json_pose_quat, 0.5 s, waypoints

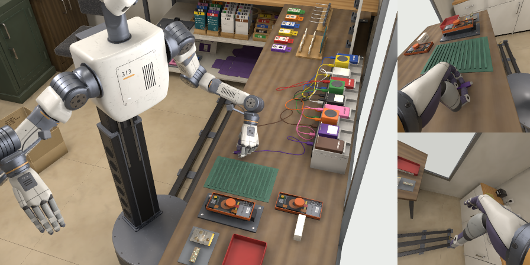R 359 -479 372, 0 0 -100, 100 0 0, 96, tips 15 -12 123, 21 106 124, 4 106 125, -13 107 122, -28 104 102. L 303 304 -5, -20 -27 -94, -79 61 0, 2, tips 18 -34 106, 18 -58 107, 6 -43 67, -10 -41 59, -21 -40 54. Base. Camera 1174 -597 1237, -59 47 -66, 67 74 -6
{"right": {"position": [0.359, -0.479, 0.372], "rotation": [0.000, 0.707, 0.707, 0.001], "gripper": 0.096, "thumb": [0.015, -0.012, 0.123], "index": [0.021, 0.106, 0.124], "middle": [0.004, 0.106, 0.125], "ring": [-0.013, 0.107, 0.122], "little": [-0.028, 0.104, 0.102]}, "left": {"position": [0.303, 0.304, -0.005], "rotation": [0.154, 0.435, -0.884, 0.078], "gripper": 0.002, "thumb": [0.018, -0.034, 0.106], "index": [0.018, -0.058, 0.107], "middle": [0.006, -0.043, 0.067], "ring": [-0.010, -0.041, 0.059], "little": [-0.021, -0.040, 0.054]}, "base": [0.000, 0.000, 0.000]}

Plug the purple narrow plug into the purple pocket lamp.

{"right": {"position": [0.360, -0.479, 0.372]}, "left": {"position": [0.302, 0.304, 0.003], "rotation": [0.156, 0.435, -0.884, 0.077], "gripper": 0.000, "thumb": [0.018, -0.039, 0.104], "index": [0.020, -0.052, 0.104], "middle": [0.006, -0.044, 0.063], "ring": [-0.011, -0.042, 0.056], "little": [-0.021, -0.041, 0.051]}}
